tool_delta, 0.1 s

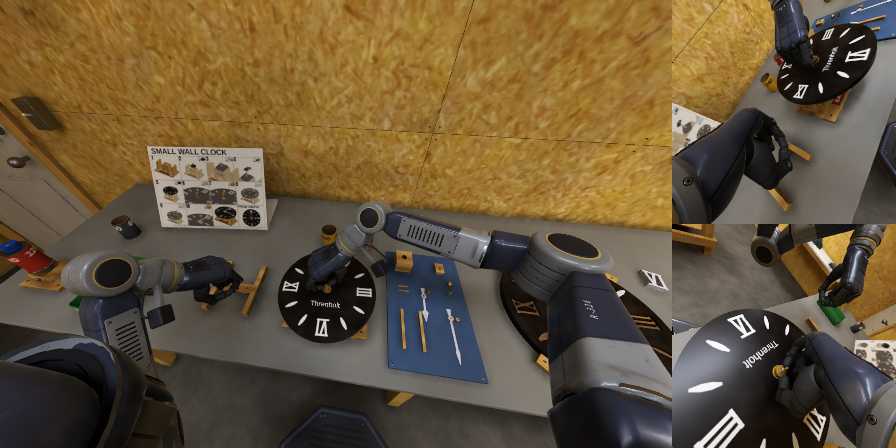R -26 526 299, -2 100 0, -96 -2 -29, 4, tips 14 34 107, 19 60 108, 6 45 70, -10 42 62, -22 41 56. L -255 491 257, 0 100 0, -68 0 -73, 0, tips 17 -40 106, 20 -51 108, 6 -44 68, -10 -41 60, -22 -40 55. Base. Camera 635, 0 70 71, 100 0 0

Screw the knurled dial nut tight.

R501501501500500500501t504498499i499502500m500500500l500500500 L500500500500500500501t501498499i500503499m500500500r500500499l500500500 B500500500
